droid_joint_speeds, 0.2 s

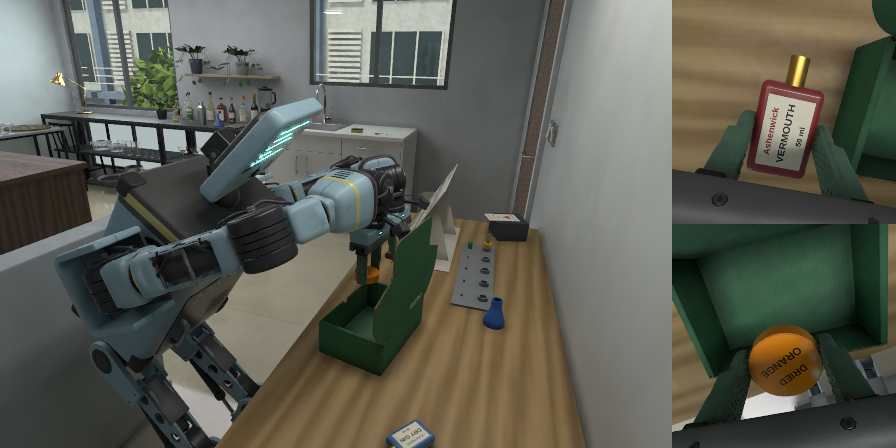R joints 147 -2 -92 76 113 -93 86, 476 84 163, 1 -1 -100, -13 -99 1, 57. L joints 145 61 -93 116 96 -91 47, 497 289 134, 23 -3 -97, -14 -99 -1, 49. Torso joints 300. Base. Camera 744 -748 614, -37 86 -35, 92 40 2

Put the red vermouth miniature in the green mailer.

[-0.34, 0.07, -0.23, 0.39, -0.30, 0.39, 0.22, 0.52, 0.00, 0.01, 0.00, 0.01, 0.00, 0.00, 0.00, 0.61, 0.001, 0.000, 0.000, 0.00]
